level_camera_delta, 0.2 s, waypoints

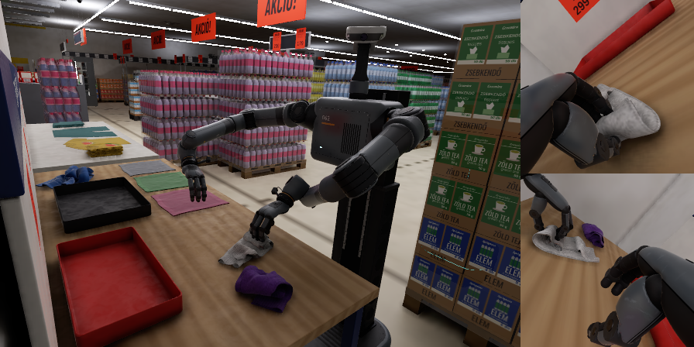R -215 435 1085, 13 94 -32, 36 -34 -87, 50, tips 17 13 123, 27 80 125, 6 80 125, -16 80 121. L 22 513 949, -23 94 -23, 66 33 68, 23, tips 17 -31 122, 26 -69 124, 6 -71 124, -15 -69 121. Base. Camera 537, 1 29 96, 100 -4 0

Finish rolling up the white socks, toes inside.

R500500500500500500501t500500500i500500500r500500500 L499500499500500500495t500498500i500504499m500502500r500502500
